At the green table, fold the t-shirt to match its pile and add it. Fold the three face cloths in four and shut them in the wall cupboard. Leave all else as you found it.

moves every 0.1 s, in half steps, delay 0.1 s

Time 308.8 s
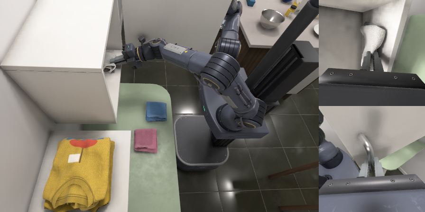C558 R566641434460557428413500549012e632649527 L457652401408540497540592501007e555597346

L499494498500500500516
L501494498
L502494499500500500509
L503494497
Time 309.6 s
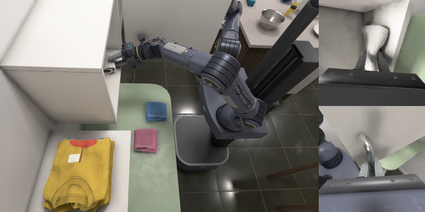C558 R566641434460557428413500549012e632649527 L458650401408540497540592501028e556596345

L535498499
L546494499
L550492499
L542486497501500496500
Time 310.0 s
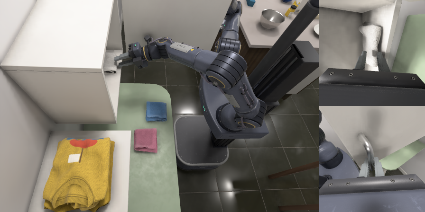C558 R566641434460557428413500549012e632649527 L467650401408540497540592501028e560593344

L531482494502500492503
L527474491501500490500
L528468487500498485509
L514466479502496478500
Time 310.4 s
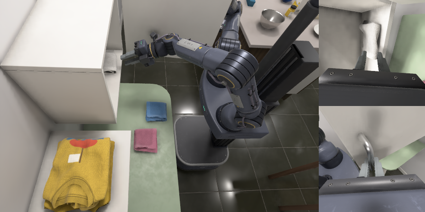C558 R566641434460557428413500549012e632649527 L473645399412547496547588502028e565589341

L497464470501496471516
L490466466502496469500
L491468471503498472517
L493476478501498480500
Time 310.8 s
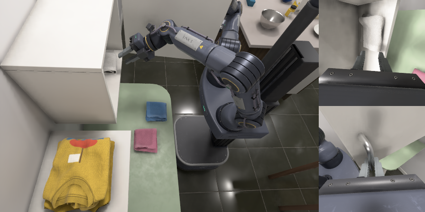C558 R566641434460557428413500549012e632649527 L471637393424565495565576505045e566589336

L500488485501500488500
L502494494502500494500
hold
hold
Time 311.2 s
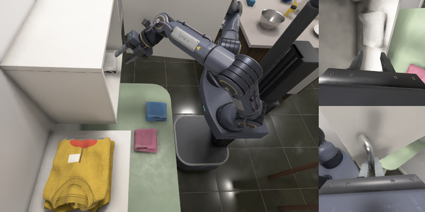C558 R566641434460557428413500549012e632649527 L471636392428569495569572505045e565590336

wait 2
L503498497
L504500491499500502500
L507506479499500504500
L511512466498500506500
